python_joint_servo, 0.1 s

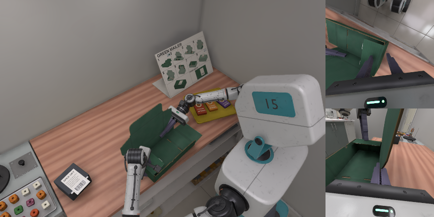R joints 77 33 -96 74 -20 45 -90, 540 28 50, 0 94 -34, 100 -1 -2, 2. L joints 62 61 -48 116 90 -92 76, 439 231 80, 15 -29 -94, -42 85 -33, 51. Torso joints 317. Base. Camera 2 571 1108, 47 -48 -74, -72 -69 0
right.servo_j([1.348, 0.581, -1.674, 1.295, -0.354, 0.792, -1.579])
right.gripper.move(0.002)
left.servo_j([1.091, 1.069, -0.841, 2.020, 1.571, -1.607, 1.327])
left.gripper.move(0.051)
torso.move(0.317)
base.move(0.000, 0.000, 0.000)

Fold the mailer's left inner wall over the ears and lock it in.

right.servo_j([1.351, 0.584, -1.677, 1.304, -0.358, 0.778, -1.575])
right.gripper.move(0.000)
left.servo_j([1.096, 1.036, -0.844, 1.951, 1.612, -1.635, 1.133])
left.gripper.move(0.038)
